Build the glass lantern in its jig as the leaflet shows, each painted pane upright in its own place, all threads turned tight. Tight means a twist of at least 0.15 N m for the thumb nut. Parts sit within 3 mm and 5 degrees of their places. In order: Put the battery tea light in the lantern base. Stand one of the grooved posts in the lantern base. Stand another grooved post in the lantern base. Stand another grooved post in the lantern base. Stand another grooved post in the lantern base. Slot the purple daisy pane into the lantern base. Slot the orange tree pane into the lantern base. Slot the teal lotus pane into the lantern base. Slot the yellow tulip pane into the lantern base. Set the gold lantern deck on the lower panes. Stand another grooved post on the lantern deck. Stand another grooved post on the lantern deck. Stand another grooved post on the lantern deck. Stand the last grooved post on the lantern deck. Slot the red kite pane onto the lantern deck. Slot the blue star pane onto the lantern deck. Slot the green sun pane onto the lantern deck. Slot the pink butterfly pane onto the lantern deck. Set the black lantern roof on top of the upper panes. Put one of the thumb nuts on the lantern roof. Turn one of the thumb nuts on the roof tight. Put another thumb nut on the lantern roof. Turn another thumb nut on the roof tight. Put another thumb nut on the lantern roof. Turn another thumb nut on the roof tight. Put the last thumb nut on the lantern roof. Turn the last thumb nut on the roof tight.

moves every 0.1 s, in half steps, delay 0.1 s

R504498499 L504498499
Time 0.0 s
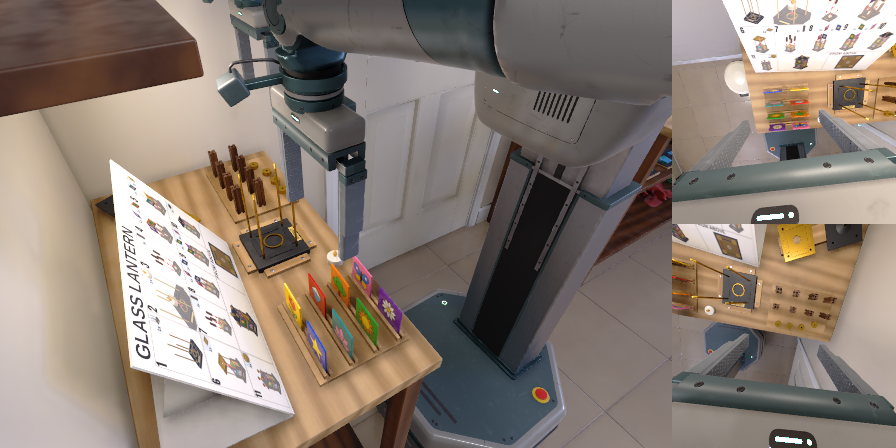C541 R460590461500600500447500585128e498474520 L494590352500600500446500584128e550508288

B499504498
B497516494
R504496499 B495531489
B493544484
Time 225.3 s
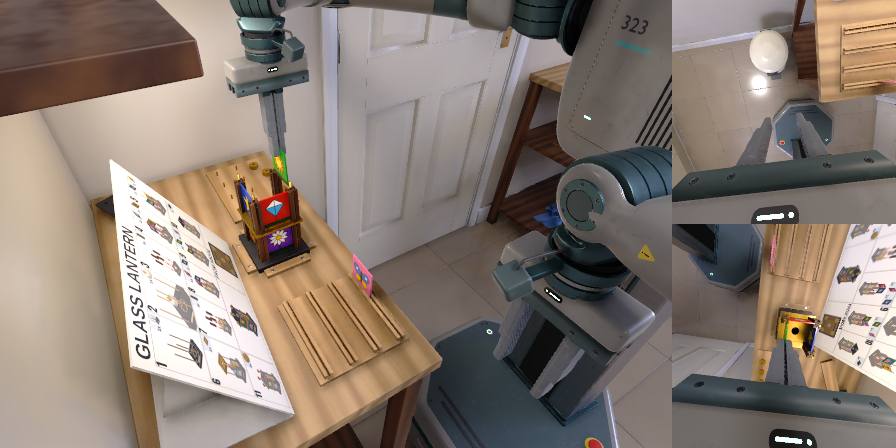C541 R473600415501600498414500449002e501542496 L556615312500600500450500586046e589543235

R504506500
hold
R502504500
R502502502
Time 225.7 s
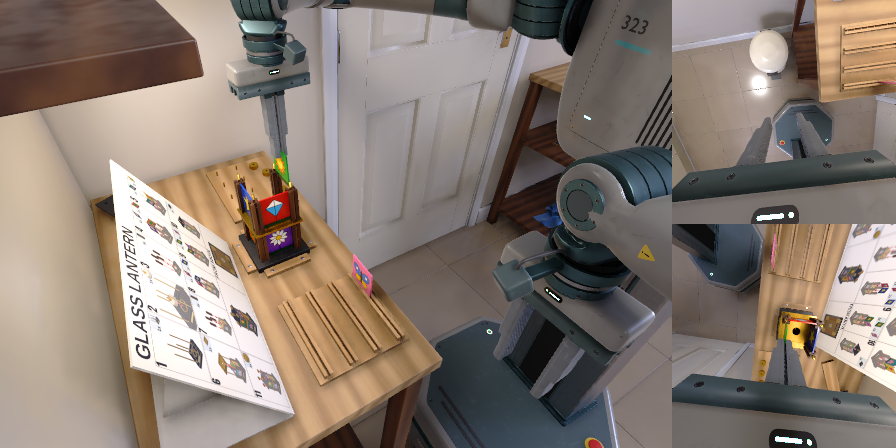C541 R473601415502600498414500449002e502543496 L556615312500600500450500586046e589543235

hold
R502498502502500502500
R502502502
R502504500
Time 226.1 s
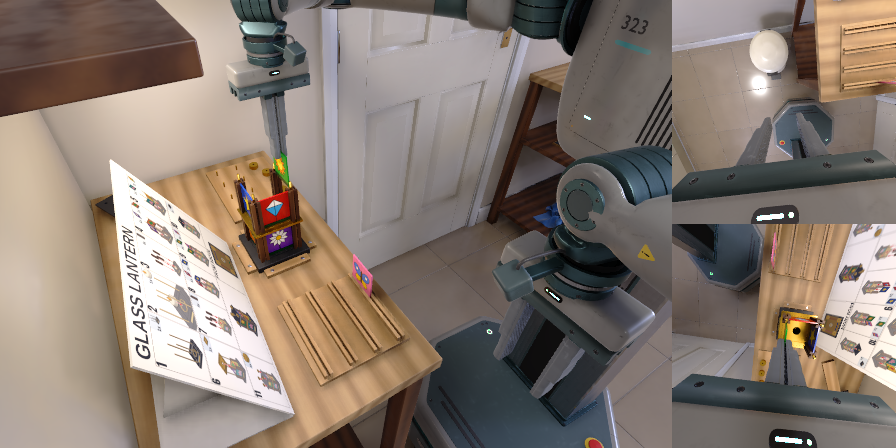C541 R473601416501600498414500449002e502543496 L556615312500600500450501586046e589543235

R502506500
R502502500502500500500
hold
hold
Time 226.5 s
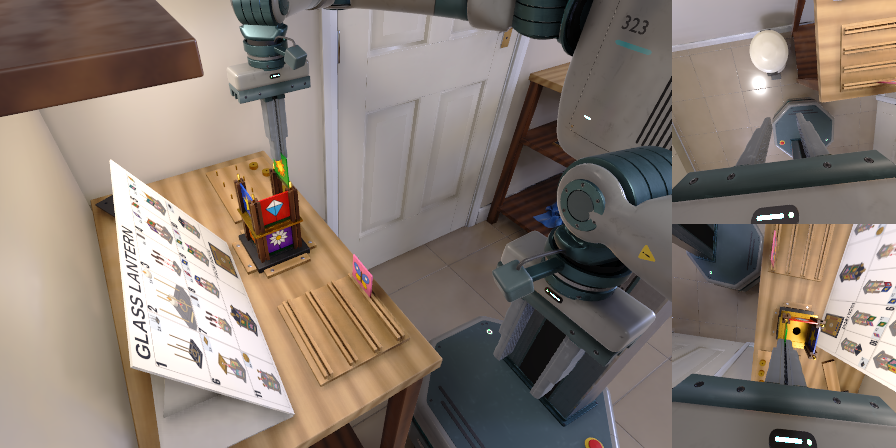C541 R473602416501600499414500449002e502543496 L556615312500600500450500586046e589543235

hold
R504512498502500502500
R504530496504500502500
R504552496
R502564496
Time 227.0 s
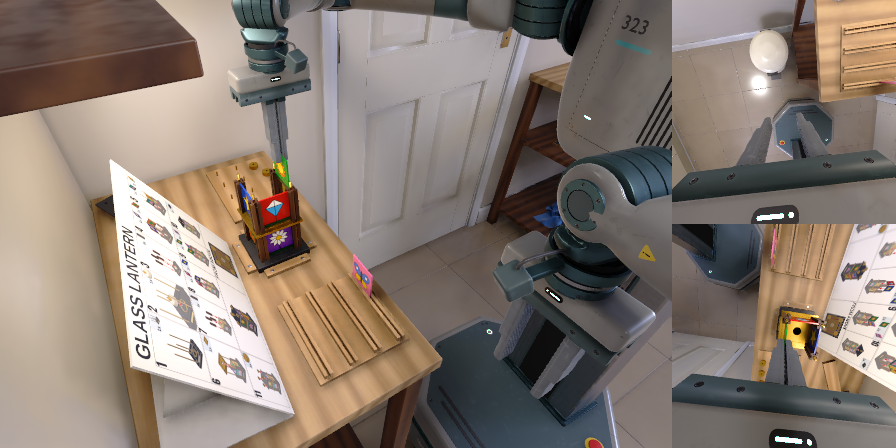C541 R473606416500600500414500449002e501545495 L556615312500600500450500586046e589543235

R504564498
R504556500e500514498
R504542500e500512498
R502526500e500506500
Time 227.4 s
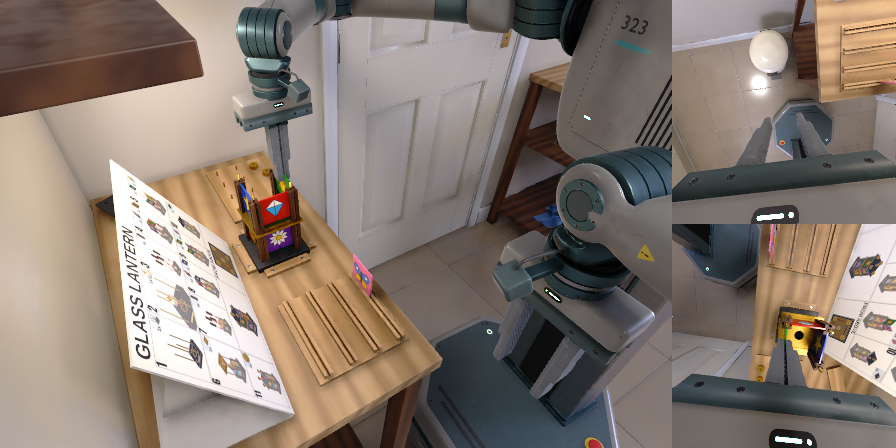C541 R473616415500600501414501449002e501548495 L556615312500600500450500586046e589543235

R502514498
hold
hold
R502498500
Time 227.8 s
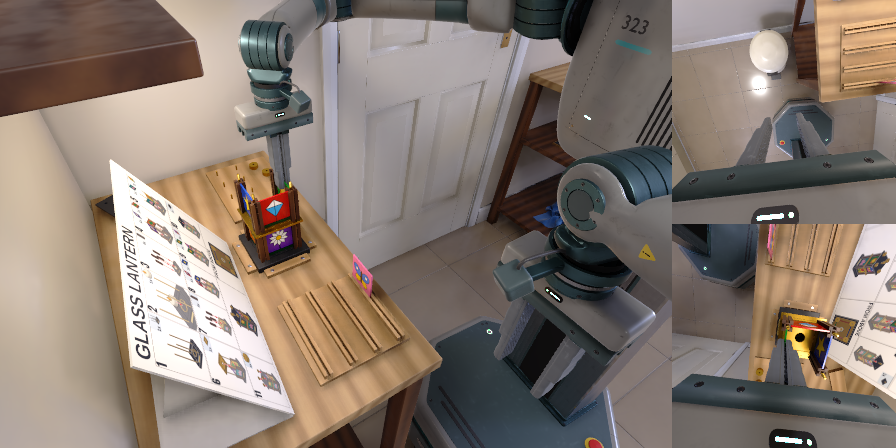C541 R473619415500600500414500449002e501548495 L556615312500600500450500586046e589543235

hold
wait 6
R502498500500500500520
hold
hold
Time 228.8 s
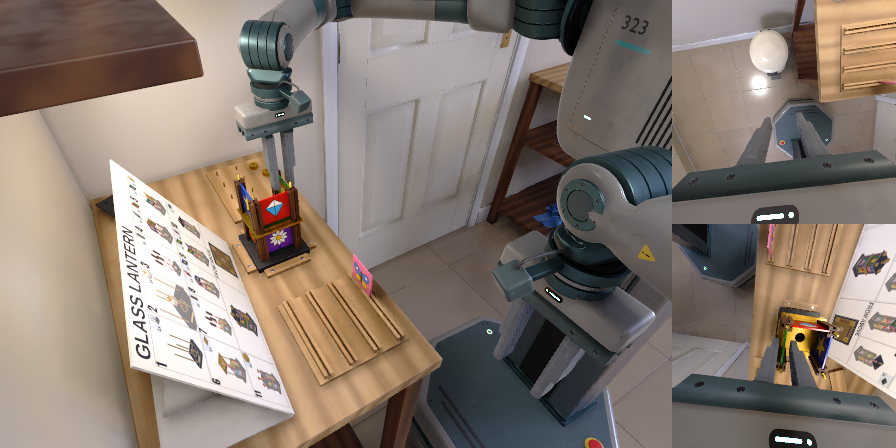C541 R473619416501600500414501449022e501548495 L556615312500600500450500586046e589543235

hold
R504474498
R506452495
R524432480500500502500
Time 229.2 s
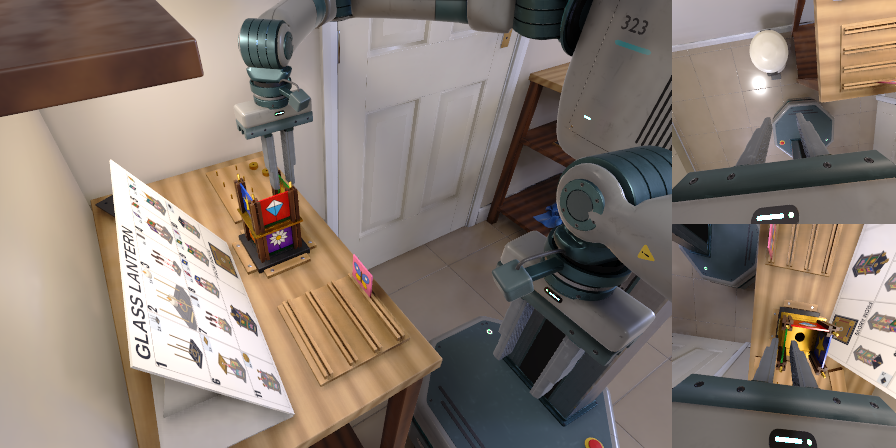C541 R473617415500600500414500449022e501548495 L556615312500600500450501586046e589543235

R543430459
R570452436
R589482417500502500500
R600516408
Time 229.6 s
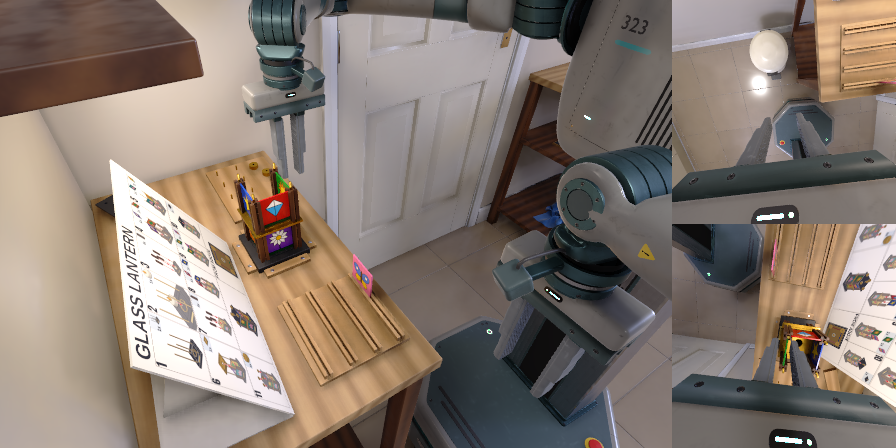C541 R483607406499600500414499449022e498545490 L556615312500600500450501586046e589543235

R600538408e459524416
R600552410500502498500
R598556412
R595560416
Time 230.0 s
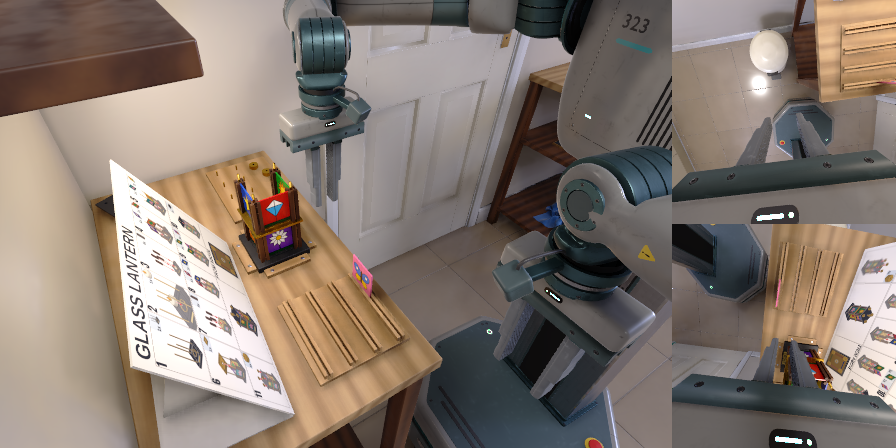C541 R499615391500600500413500451022e491550475 L556615312500600500450501586046e589543235

R587562421
R569562438
R550562456
R528560478498502500500
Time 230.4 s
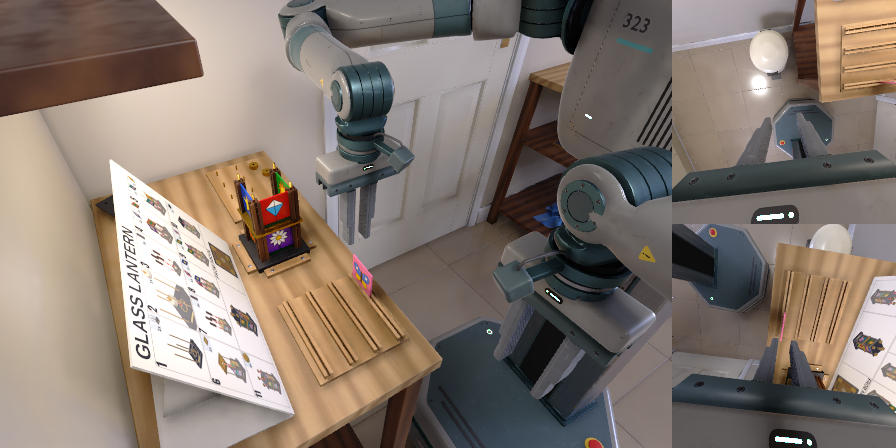C541 R511626379500600501413500451022e488559460 L556615312500600500450500586046e589543235

R513554491
R506536497
hold
R502504500
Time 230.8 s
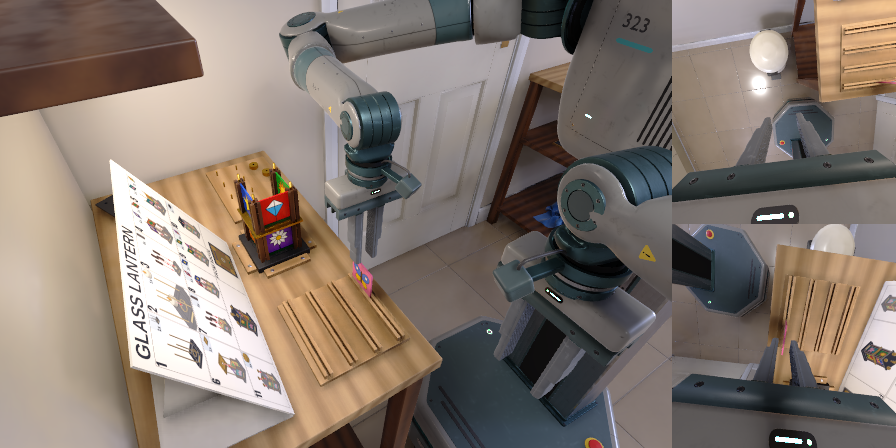C541 R512633378500600500413500451022e488564459 L556615312500600500450500586046e589543235

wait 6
R502498502
hold
hold
hold
R502516500
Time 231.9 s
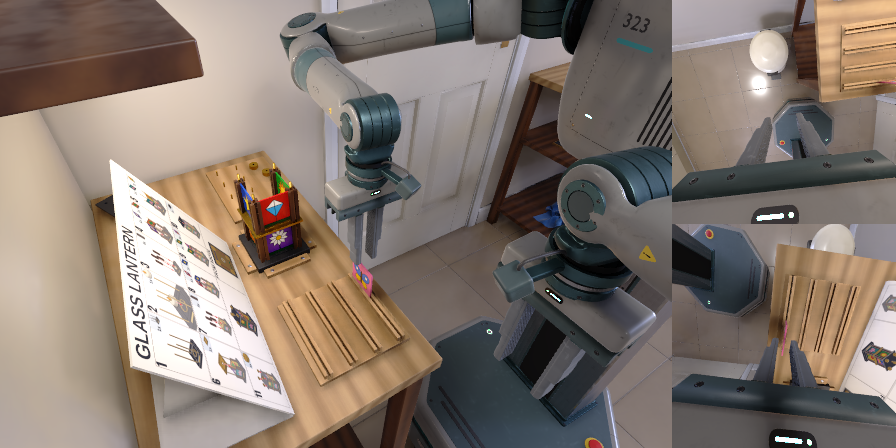C541 R512633378500600500413500451022e489564460 L556615312500600500450500586046e589543235

R500532502
R502544502
R502542500
R502528500
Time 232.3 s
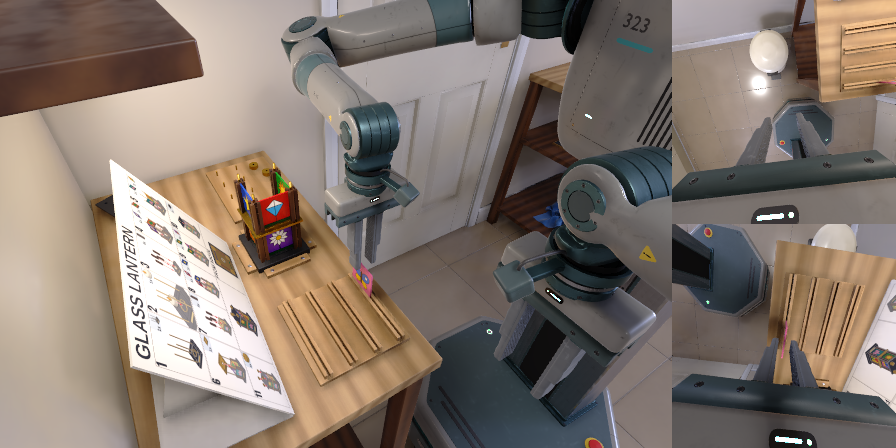C541 R512638379500600500413500451022e490568460 L556615312500600500450500586046e589543235

hold
hold
hold
R502498500500500500478
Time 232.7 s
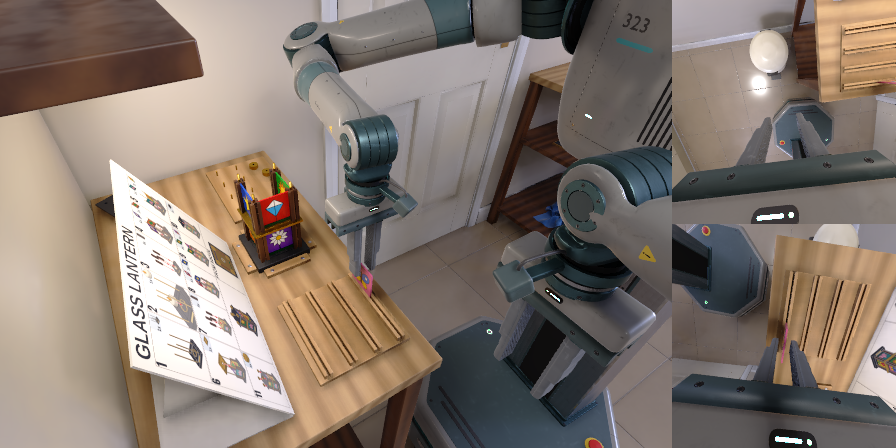C541 R512641378500600500413500451022e490569460 L556615312500600500450500586046e589543235

hold
hold
hold
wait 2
R502474502
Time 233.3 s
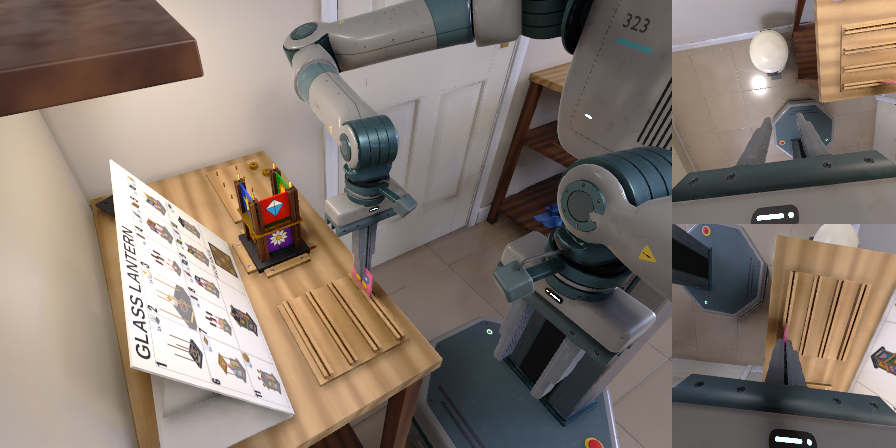C541 R512641378500600500413500451002e490569460 L556615312500600500450500586046e589543235

R502446502
R500408502
R498384504502504500500
R485376513502516500500
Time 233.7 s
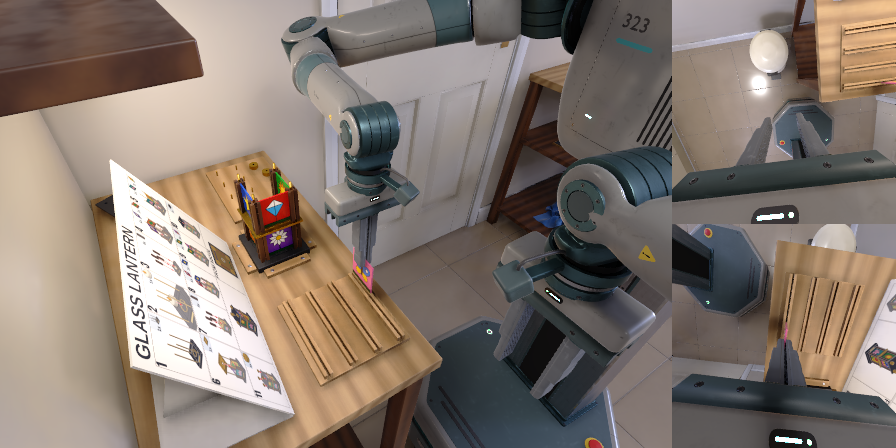C541 R512631379500600499412499452002e488562460 L556615312500600500450500586046e589543235

R472384524500530500500
R461404535500540498500
R455424540500546498500
R450436542500548500500
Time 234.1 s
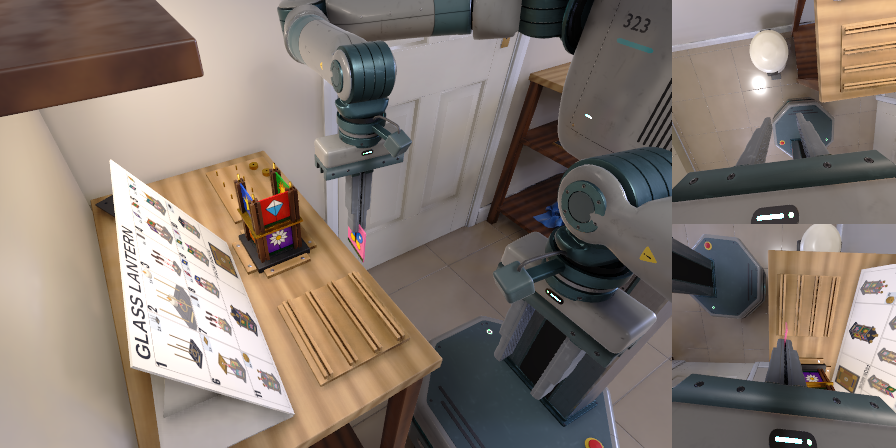C541 R507613382500600500406500467002e488552466 L556615312500600500450500586046e589543235

R448440542500550500500
R448440542500550500500
R448442542500550500500
R450442542500548502500
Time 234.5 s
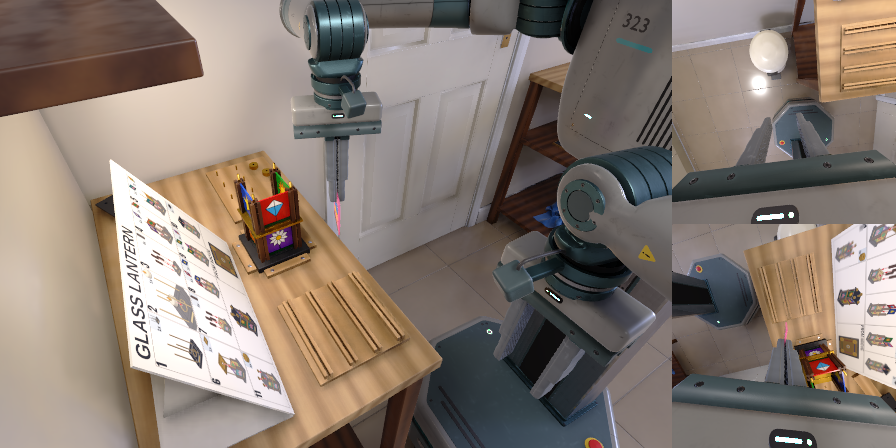C541 R498603389500600499400500495002e490546474 L556615312500600500450500586046e589543235

R448446544500550502500
R446454546500550502500
R444466546498550500500
R442480547498548500500
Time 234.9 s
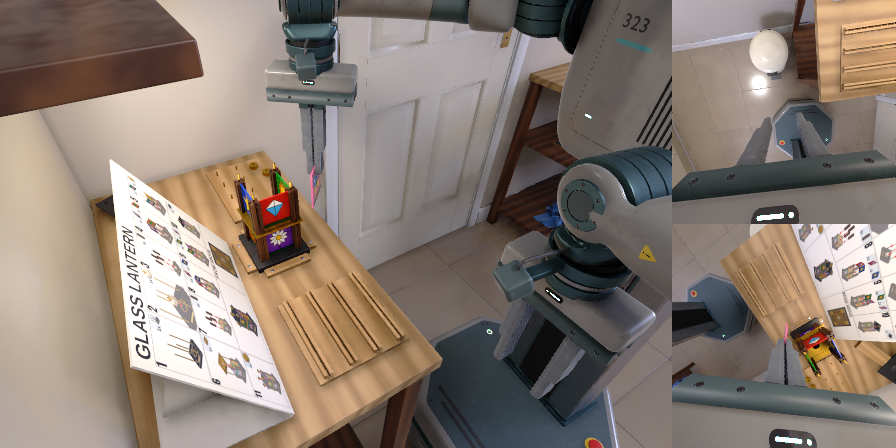C541 R489595397500600499403500524002e493542482 L556615312500600500450500586046e589543235

R440492549500548502500
R438498551500550502500
R438500551500550502500
R438502551500550502500
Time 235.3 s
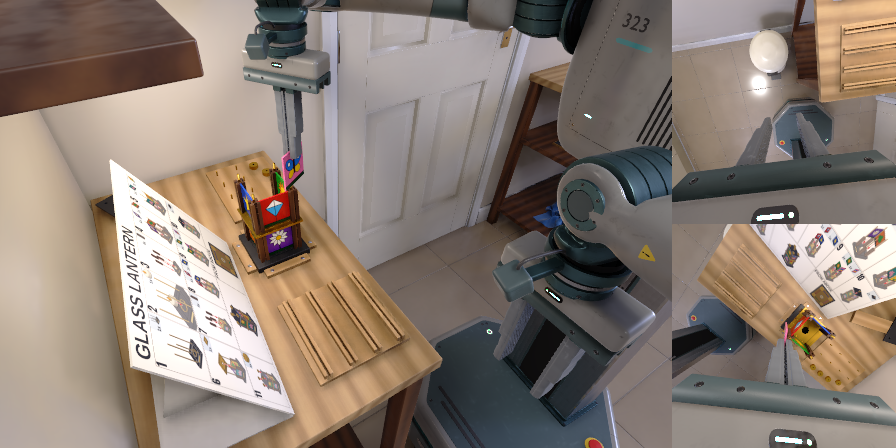C541 R478593405499600498414500551002e497542488 L556615312500600500450500586046e589543235

R438502551500550502500
R438502551500550502500
R440502549500548502500
R446502544500542502500
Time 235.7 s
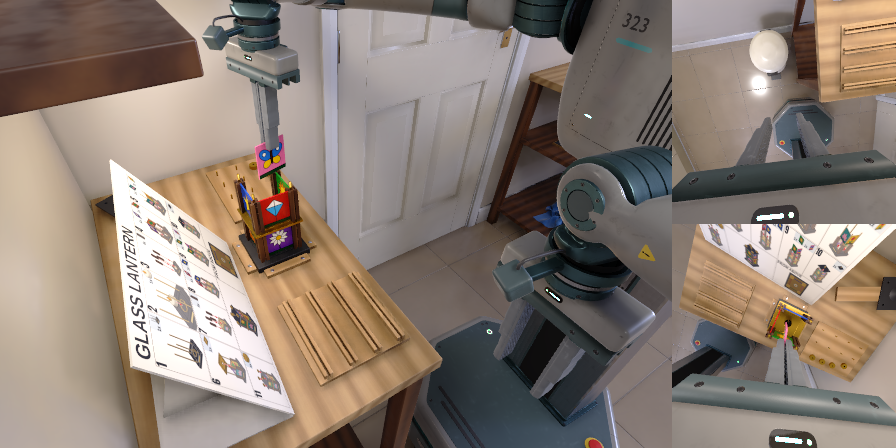C541 R469594413499600498430500571002e499542492 L556615312500600500450500586046e589543235

R457502537500534502500
R472508524500524502500
R485516515500514502500
R494522505
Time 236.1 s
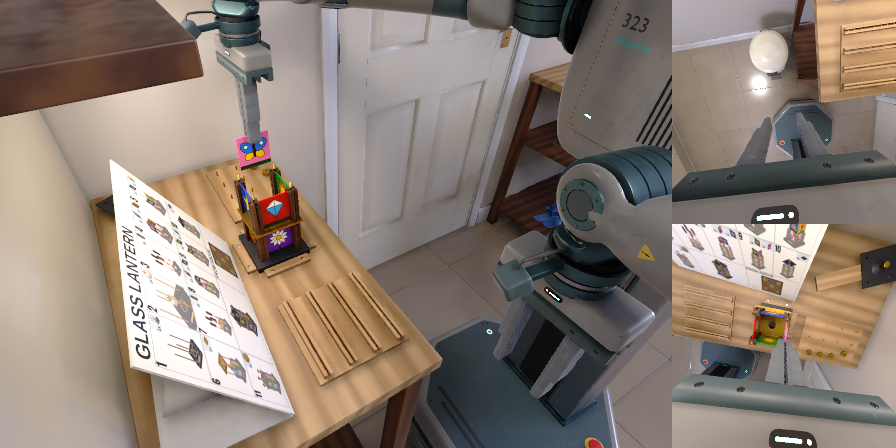C541 R460595420498600499447500585002e501543495 L556615312500600500450500586046e589543235

R500524502
hold
R504508498
R502500498
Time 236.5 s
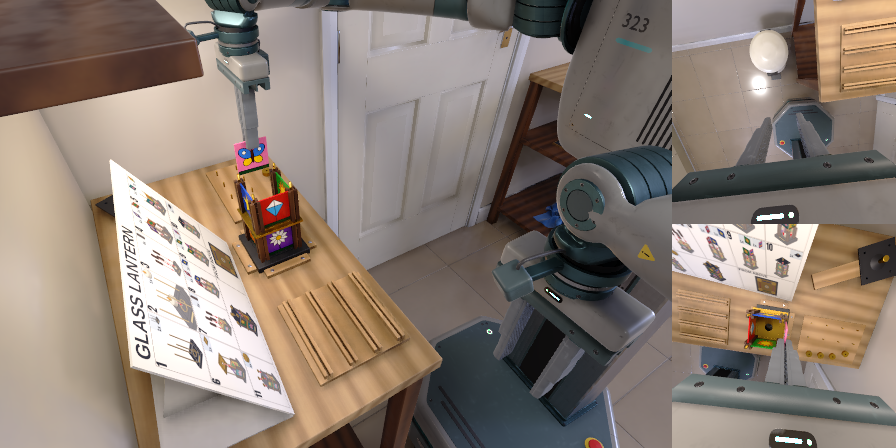C541 R459599420497600499449500586002e501544495 L556615312500600500450501586046e589543235

hold
hold
hold
hold
R504496498
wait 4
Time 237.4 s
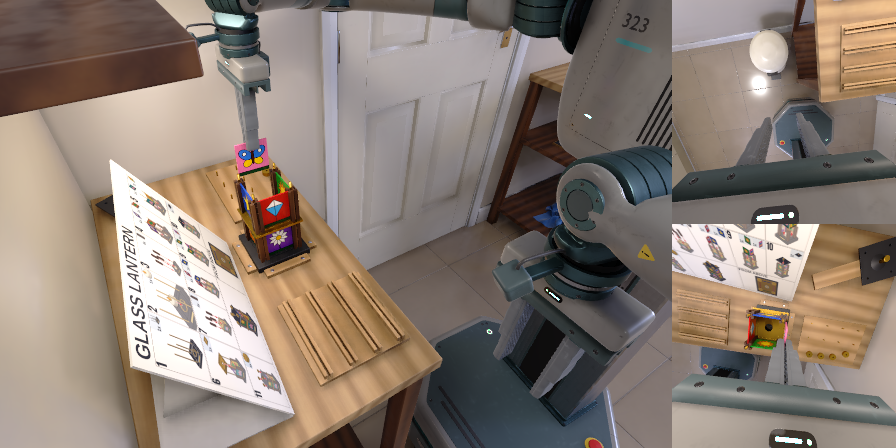C541 R460599420497600499449500586002e501544495 L556615312500600500450501586046e589543235

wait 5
R504498496
R509498493500502500500
R511498491
R511500493
R506502495
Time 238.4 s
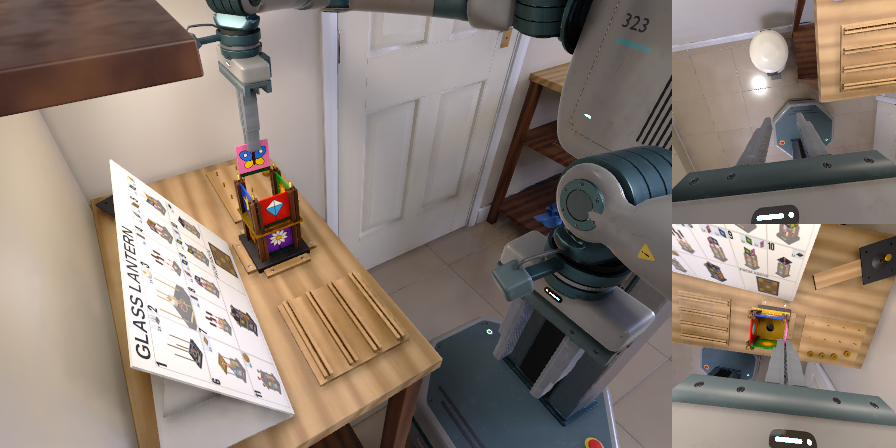C541 R461600419497600499449500586002e501544495 L556615312500600500450501586046e589543235

R504506496
R504506498
R504504500
hold
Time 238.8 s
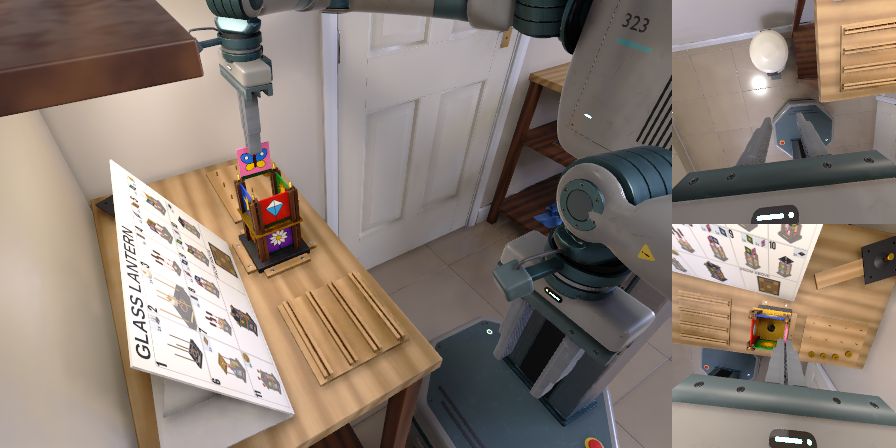C541 R461601419497600499449500586002e501545495 L556615312500600500450501586046e589543235

R506498502500500498500
R506498500
R506502500
R504506500502500498500
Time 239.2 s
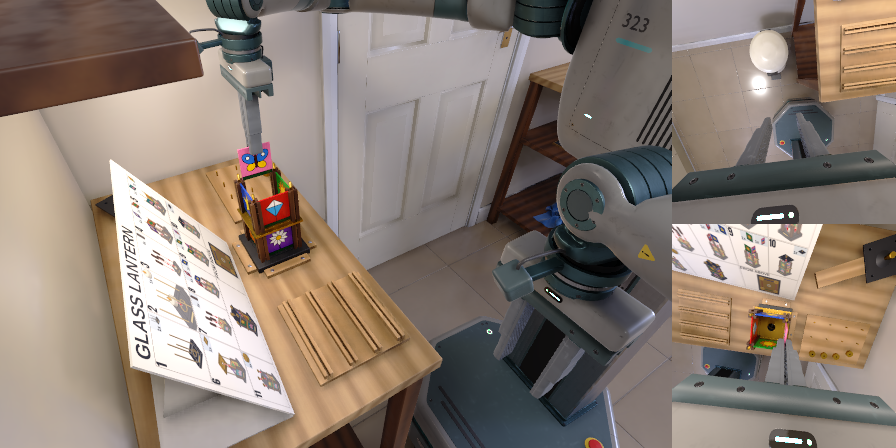C541 R461601419498600499449500586002e501545495 L556615312500600500450501586046e589543235

R502506500
hold
hold
hold
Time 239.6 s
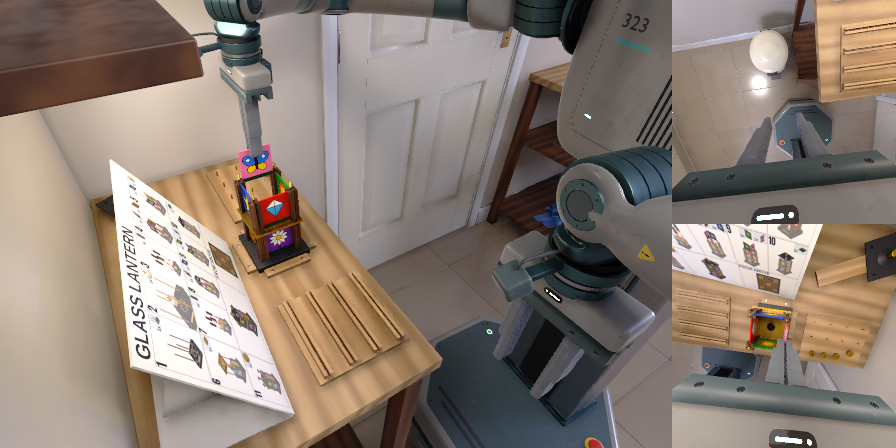C541 R461602419499600499449500586002e501545494 L556615312500600500450501586046e589543235

R502512498500500498500e495518492
R500530498e493524487
R500550496e495528490
R500562498
R502564498
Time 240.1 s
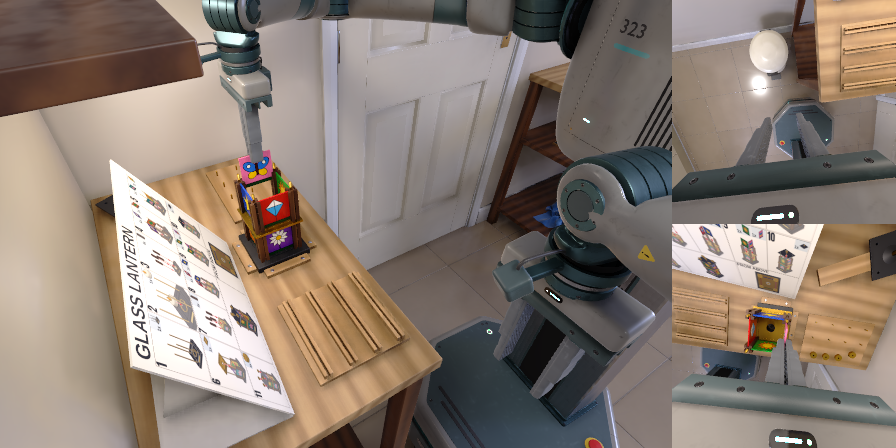C541 R461608419500600500450500586002e500549494 L556615312500600500450500586046e589543235

R504558500500500500500
R502540500
R504528498
hold
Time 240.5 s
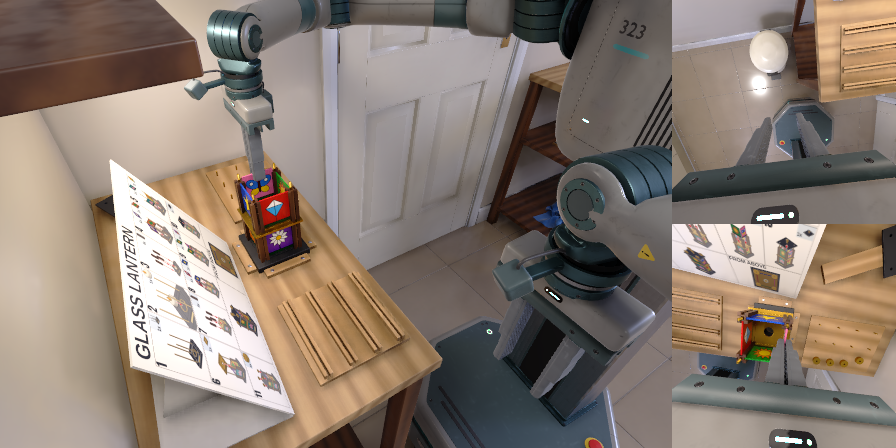C541 R461617419501600500449500586002e501552494 L556615312500600500450500586046e589543235

hold
R502500500
hold
R502500500
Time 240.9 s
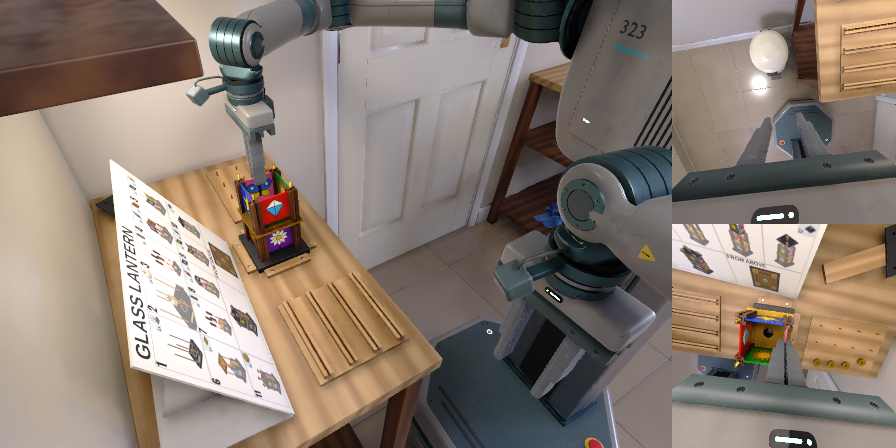C541 R461618419500600500449500586002e501553494 L556615312500600500450500586046e589543235

hold
hold
R502500500500500500520
hold
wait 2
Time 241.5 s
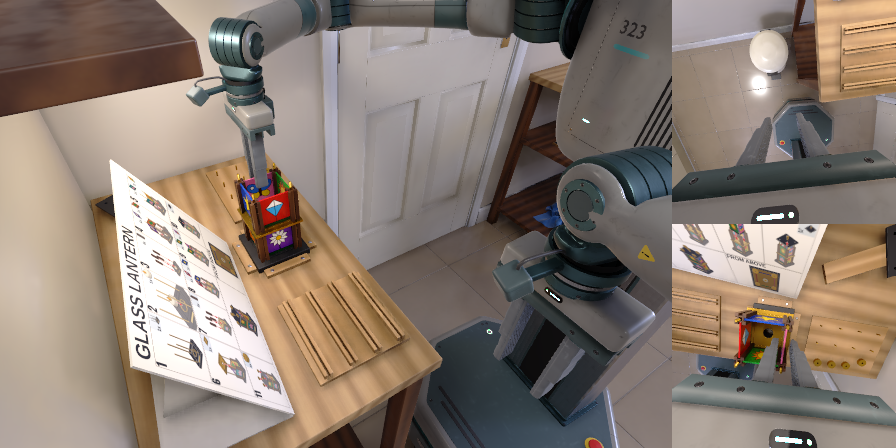C541 R461619419500600500449501586022e501553494 L556615312500600500450501586046e589543235

hold
hold
R504472498
R498448500
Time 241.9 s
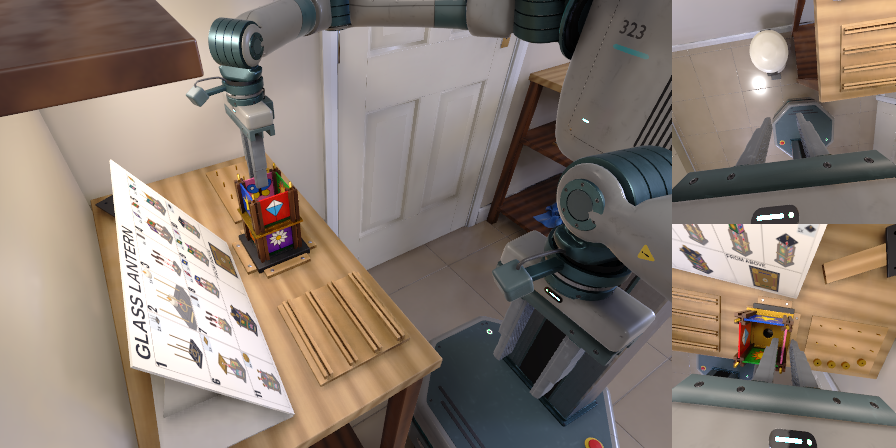C541 R461619419500600500449501586022e501552494 L556615312500600500450500586046e589543235

R475430506498506506500
R447428516495512510514
R412452525493518515500
R383478532490522521500
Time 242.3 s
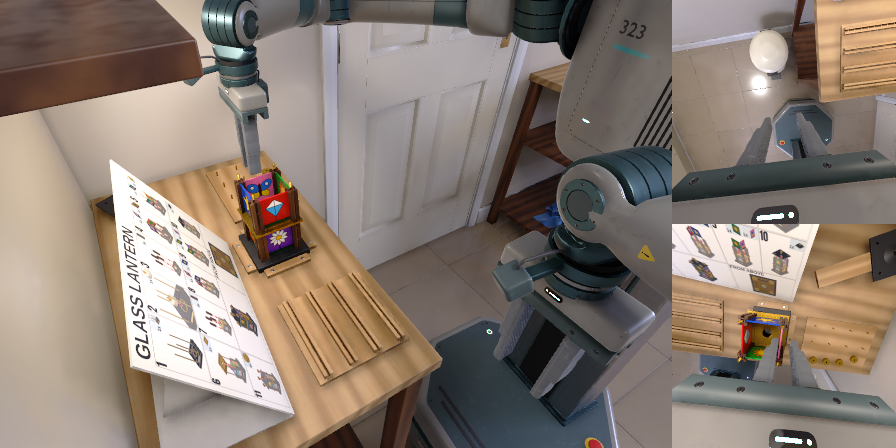C541 R455608420497600498453500588035e501549494 L556615312500600500450500586046e589543235

R366506537490526523500e498498498
R362522539492528525500e497504494
R362532541492528527500e493512487
R362536539494526530500
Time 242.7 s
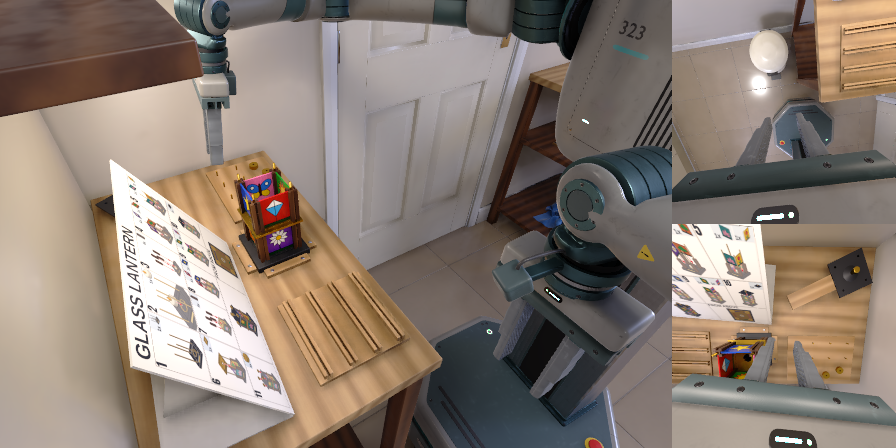C541 R433609426484599494466501594036e500549494 L556615312500600500450501586046e589543235

R364540541494526530500
R364540539494526530500
R364540541496526530500
R364538541498526530500
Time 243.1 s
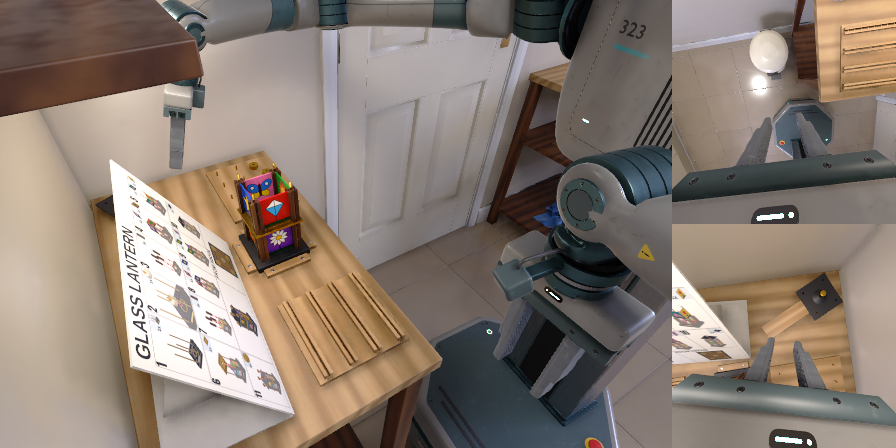C541 R410616433469595493481501598036e498553489 L556615312500600500450500586046e589543235

R364538541498528530500
R366538543500528530500
R368538543500526530500
R378540540502524528500
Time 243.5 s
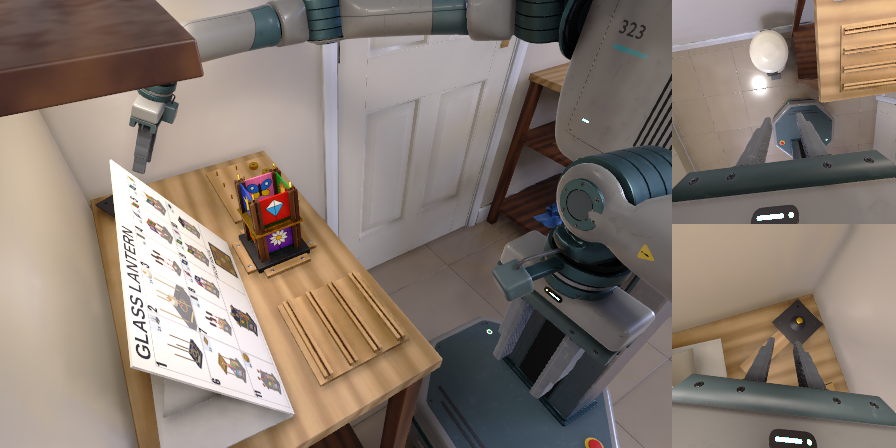C541 R387623440454589498497501600036e493559479 L556615312500600500450501586046e589543235

R403544532502520522500
R434550521503514516500
R465552511
R486550505
